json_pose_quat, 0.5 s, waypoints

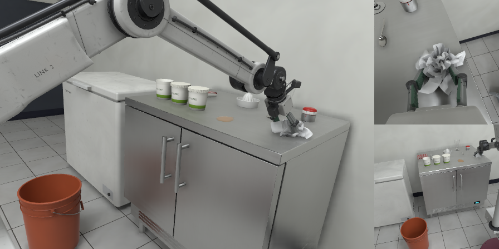R 1047 -126 894, 61 -8 -79, -13 -99 0, 63. Base. Camera 77 -548 1179, 68 67 -29, 72 -69 8
{"arm": {"position": [1.047, -0.126, 0.894], "rotation": [0.021, 0.943, -0.059, 0.326], "gripper": 0.063}, "base": [0.000, 0.000, 0.000]}

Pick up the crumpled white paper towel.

{"arm": {"position": [1.047, -0.126, 0.895], "gripper": 0.039}}
